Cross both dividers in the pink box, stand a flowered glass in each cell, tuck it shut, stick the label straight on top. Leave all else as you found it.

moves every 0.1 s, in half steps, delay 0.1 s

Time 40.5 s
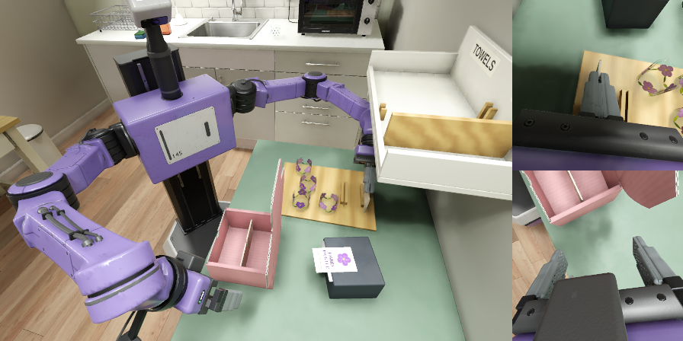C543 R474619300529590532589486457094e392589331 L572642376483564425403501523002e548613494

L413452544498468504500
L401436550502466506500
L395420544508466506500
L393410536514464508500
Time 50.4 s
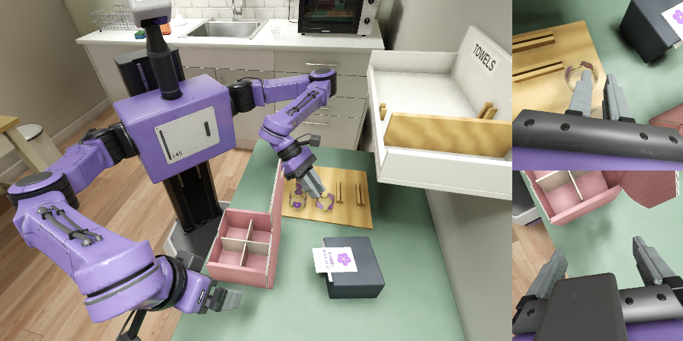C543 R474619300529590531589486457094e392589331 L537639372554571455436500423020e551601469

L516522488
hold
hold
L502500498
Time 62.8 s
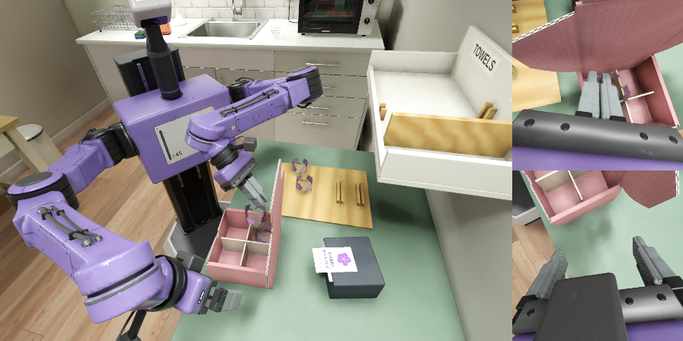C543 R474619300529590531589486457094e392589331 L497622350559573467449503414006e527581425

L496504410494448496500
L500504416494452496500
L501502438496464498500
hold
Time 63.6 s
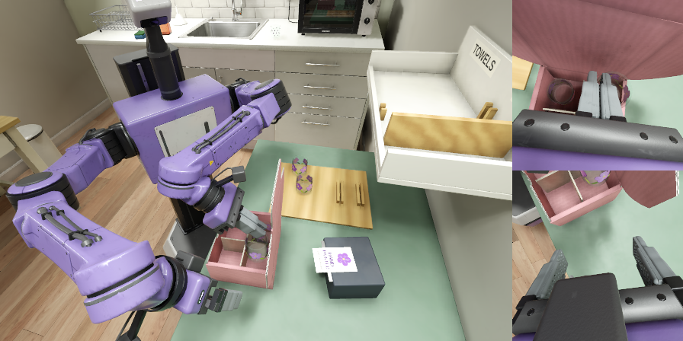C543 R474619300529590531589486457094e392589331 L496623332570571488483500401006e504583409

L500526500
L500556500
L500584500
L500596500
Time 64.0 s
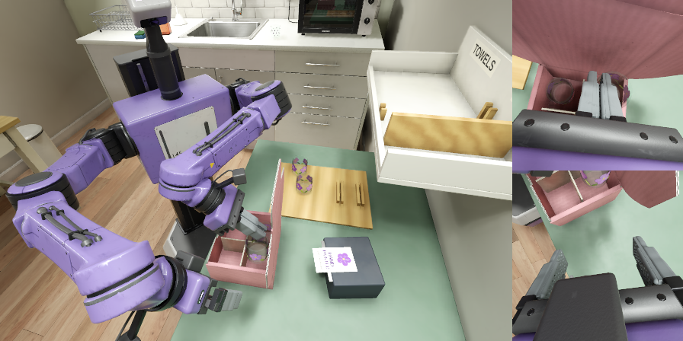C543 R474619300529590531589486457094e392589331 L496626332570571488483500401006e505584409

L500590500
L500576502
L500556502
L500540502
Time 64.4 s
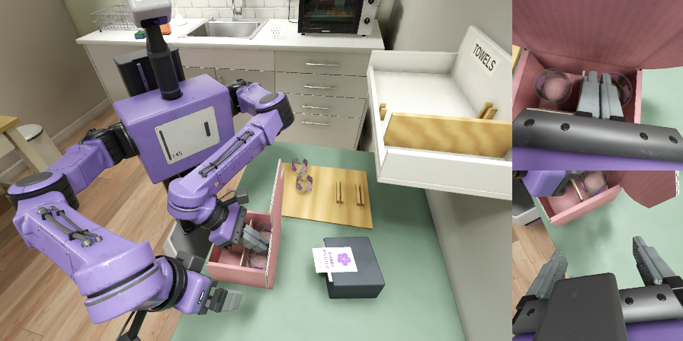C543 R474619300529590532589486457094e392589331 L497640332570571488483500401006e507592407

L500524500
hold
hold
L500500500500500500510
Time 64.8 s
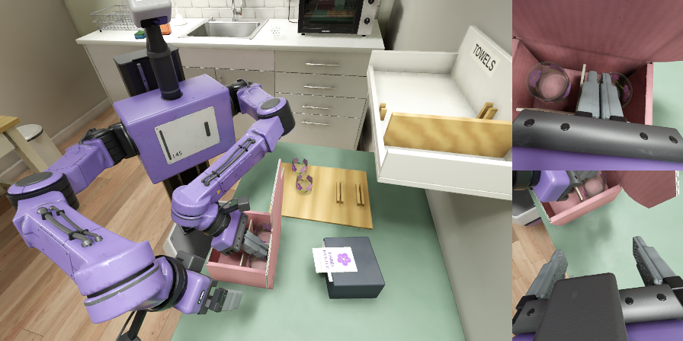C543 R474619300529590532589486457094e392589331 L497645332570571488483500401006e507595406

L500500500500500500504
hold
hold
hold
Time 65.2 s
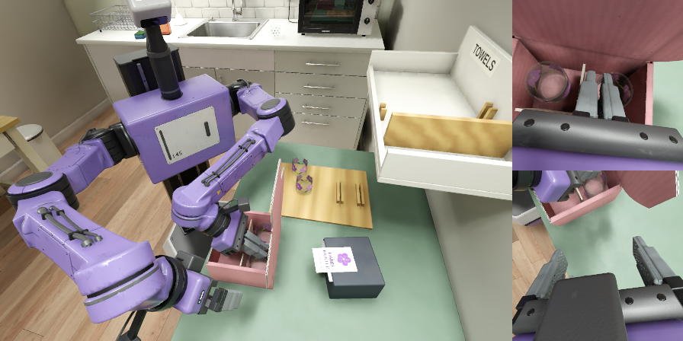C543 R474619300529590532589486457094e392589331 L497645332570571488483500401009e507595406

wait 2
L498474502
L498448510
L499436536498500500500
L499440568498502500510
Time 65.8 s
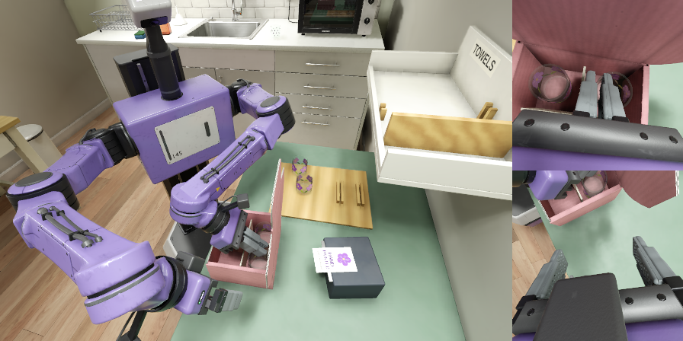C543 R474619300529590532589486457094e392589331 L496641332570571488483500402009e507593406

L504454604
L511466632
L519480648502500500500
L525490658504498500500
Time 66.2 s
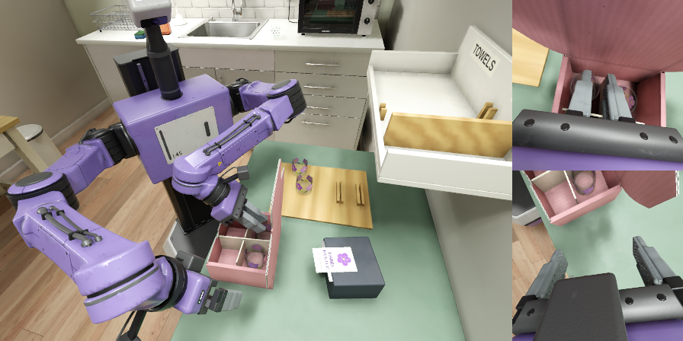C543 R474619300529590532589486457094e392589331 L497634347569571486481499402019e515585413

L535502657506498500500
L547512653506498500500
L569516641
L591516624
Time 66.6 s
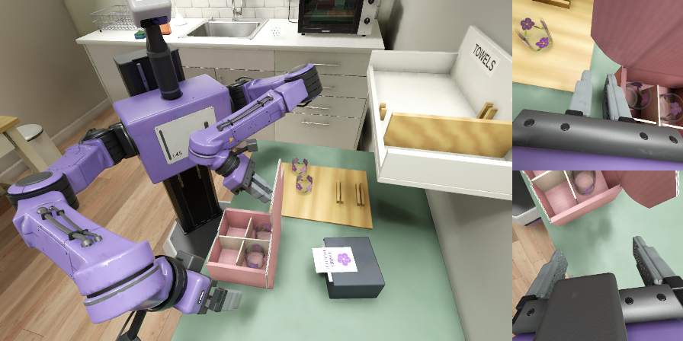C543 R474619300529590532589486457094e392589331 L502634371569571487481501402019e528580426

L612514606500496500500
L620512588498496500500
L593510560
L557506535
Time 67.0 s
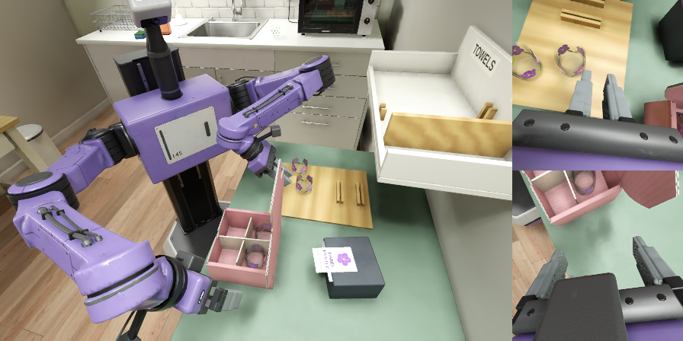C543 R474619300529590532589486457094e392589331 L518636386569571488482500402019e541582445

hold
hold
hold
hold
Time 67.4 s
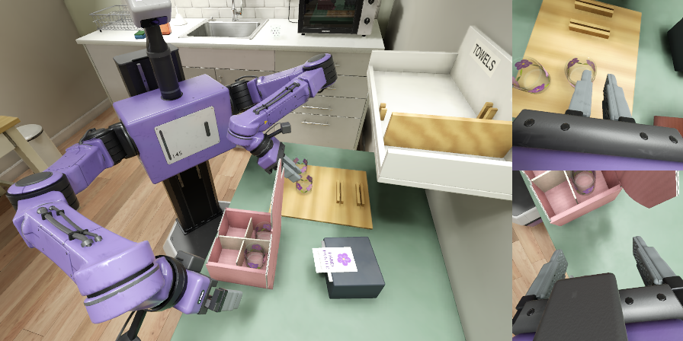C543 R474619300529590532589486457094e392589331 L523636389570571488483500402019e545584453

hold
hold
L514512500
L528526497
L540540497
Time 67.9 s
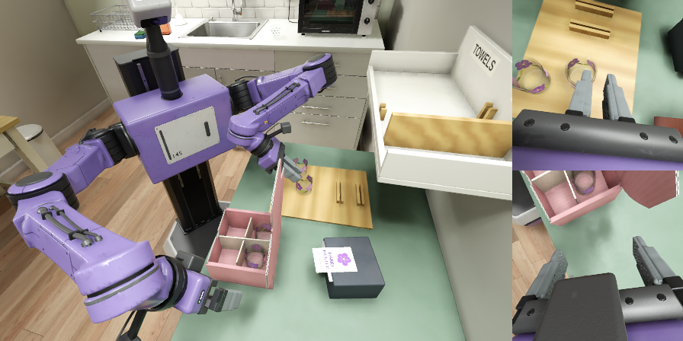C543 R474619300529590532589486457094e392589331 L523636389570571488483500402019e545584453

L544542497
L534534497
L522520500
L510510500
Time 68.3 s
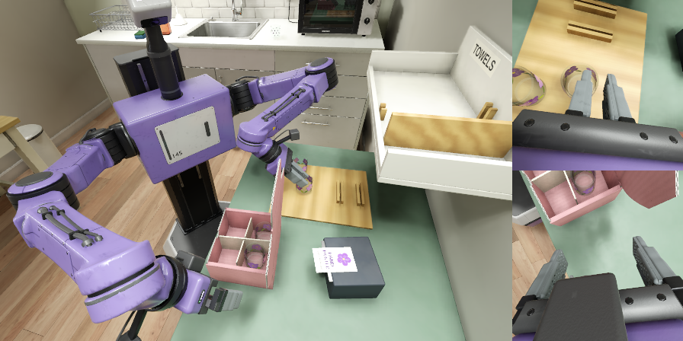C543 R474619300529590531589486457094e392589331 L529642389570571488483500401019e547588456

hold
hold
L500500500500500500481
hold
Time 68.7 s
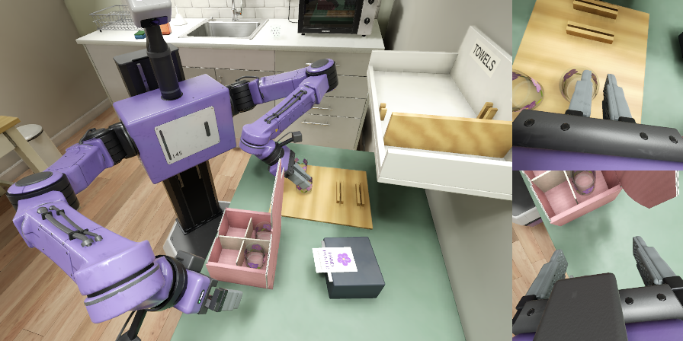C543 R474619300529590531589486457094e392589331 L531644389570571488483500401019e547589457

hold
hold
hold
hold
L498472500
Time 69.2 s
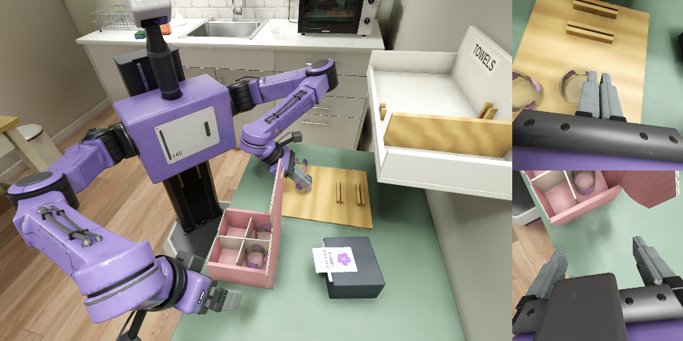C543 R474619300529590532589486457094e392589331 L531644389570571488483500401006e547589457

L490444500
L468426495
L442428489502502500500
L413436476
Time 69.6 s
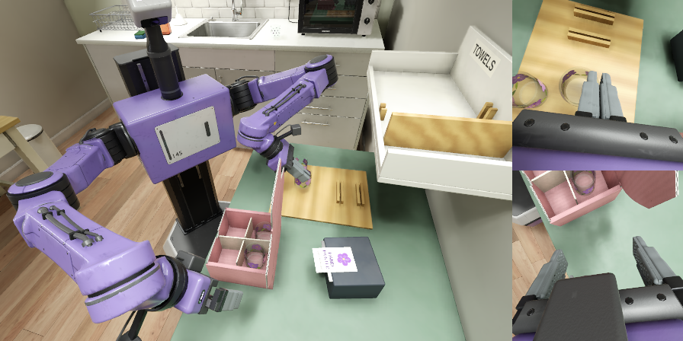C543 R474619300529590531589486457094e392589331 L528636389569571488483500402006e546586457

L395444464504502500500
L387450450
L383456438
L388462424
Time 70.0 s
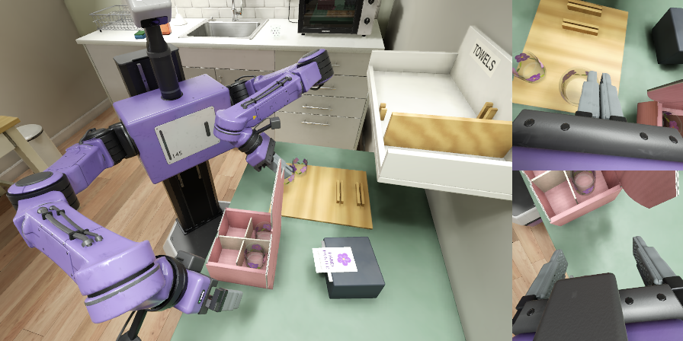C543 R474619300529590531589486457094e392589331 L513628383570571489482502402006e539578446

L396468414
L404472402
L412476394498500500500
L414480390496500500500
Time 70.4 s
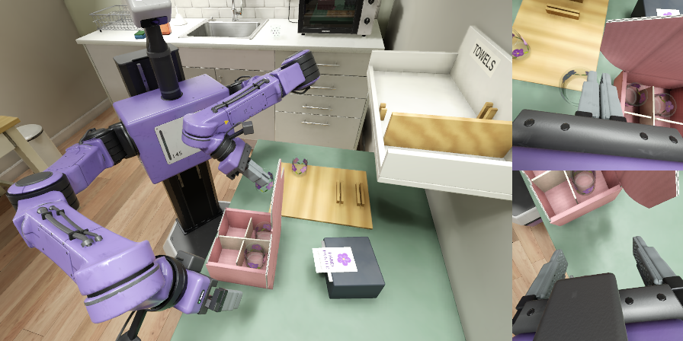C543 R474619300529590531589486457094e392589331 L498622370569571489482502402006e526572430

L416488388
L418502390
L422516398496500500500
L442518427
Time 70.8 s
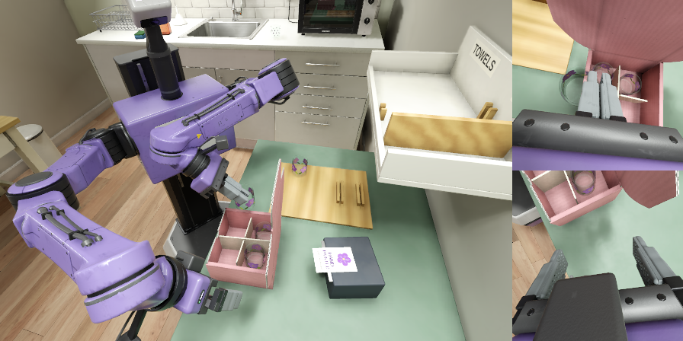C543 R474619300529590531589486457094e392589331 L485621353570571489483501401006e510573417

L467512457
hold
hold
hold
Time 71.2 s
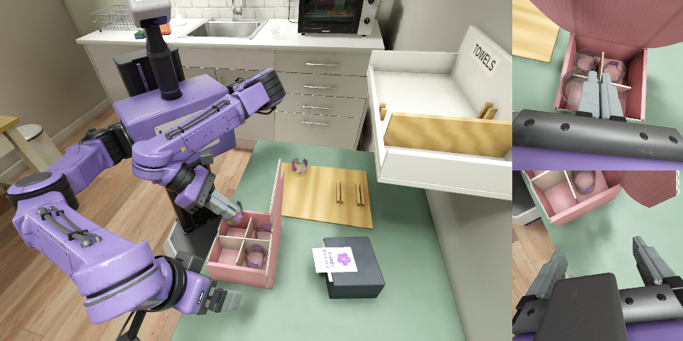C543 R474619300529590531589486457094e392589331 L479623346570571488483500401006e500576411

hold
L500526500
L500554500
L502580500
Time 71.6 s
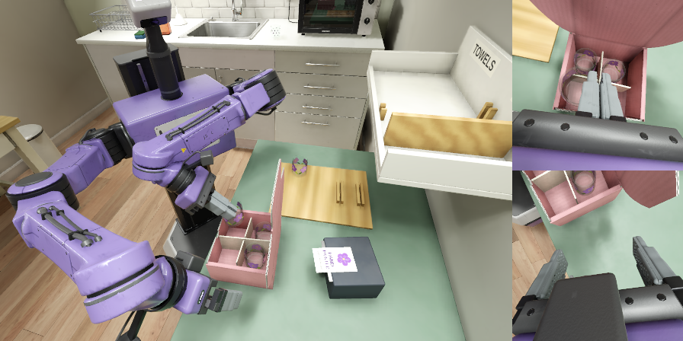C543 R474619300529590532589486457094e392589331 L479624345570571488483500401006e500577411

L502588500
L502572494
L504548490
L506524486
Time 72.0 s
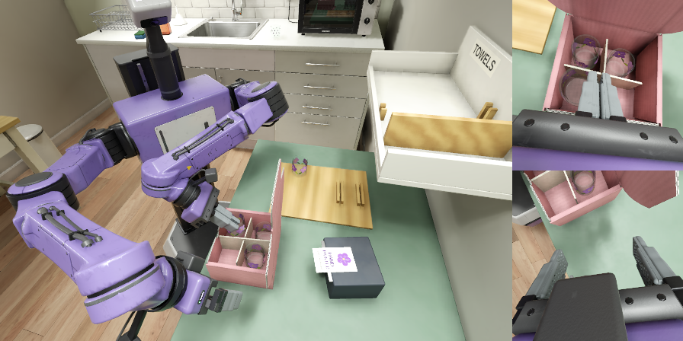C543 R474619300529590532589486457094e392589331 L479637345570571488483500401006e502584408

L510510484
L510504482
L510500482
L508500488
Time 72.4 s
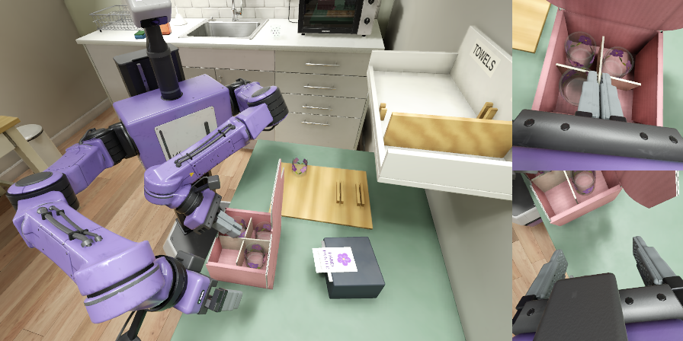C543 R474619300529590531589486457094e392589331 L481639342570571488483500401006e502586407

hold
hold
hold
hold
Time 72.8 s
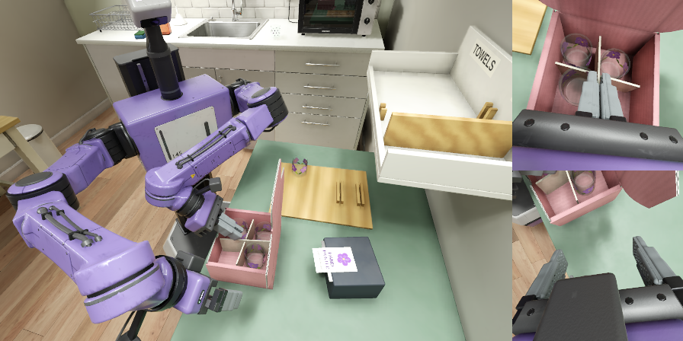C543 R474619300529590532589486457094e392589331 L481639341570571488483500401006e502587406

L500498514
L503498526
L503498526
L502502518
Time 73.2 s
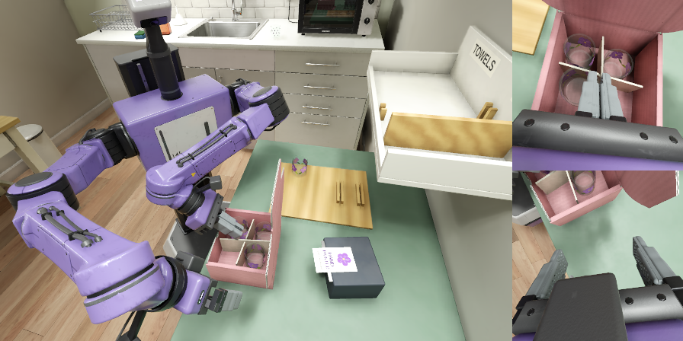C543 R474619300529590532589486457094e392589331 L482639343570571488483500401006e503587407

L500516508
L500532504
L500536502
L500532502
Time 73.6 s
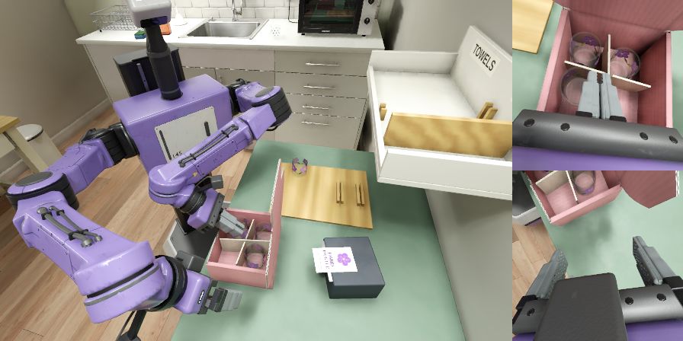C543 R474619300529590532589486457094e392589331 L482641345570571488483500401006e504587407

L500522500
hold
hold
L500502500500500500510
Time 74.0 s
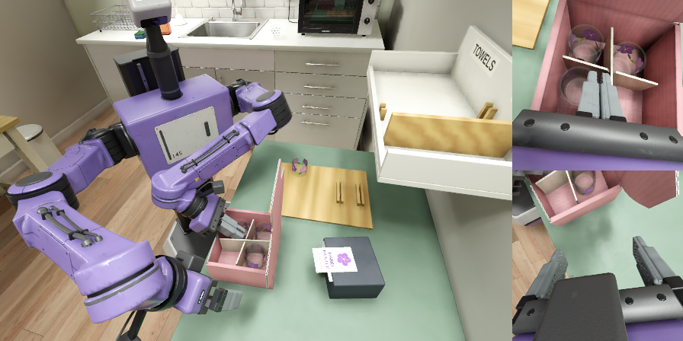C543 R474619300529590532589486457094e392589331 L482645345570571488483500401006e505590407

L500500500500500500508
hold
hold
hold
L500500502
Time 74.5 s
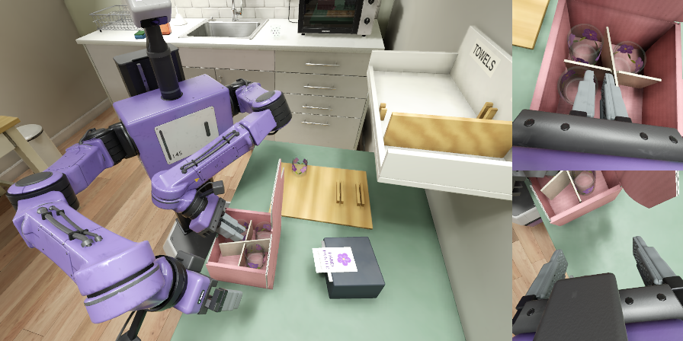C543 R474619300529590532589486457094e392589331 L482645345570571488483500401014e505590406

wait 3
L500474500
L500450500
L500432500
L502432504500502500500
